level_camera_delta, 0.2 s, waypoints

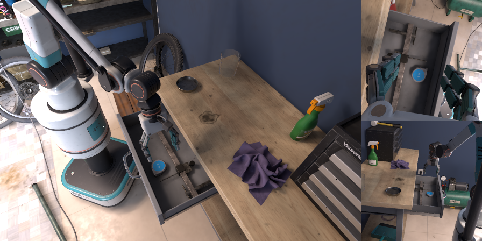R -70 666 415, 15 94 -30, -89 0 -45, 93. Camera 873, 0 77 64, 100 1 0

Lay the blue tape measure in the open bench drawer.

R508461485499500500507
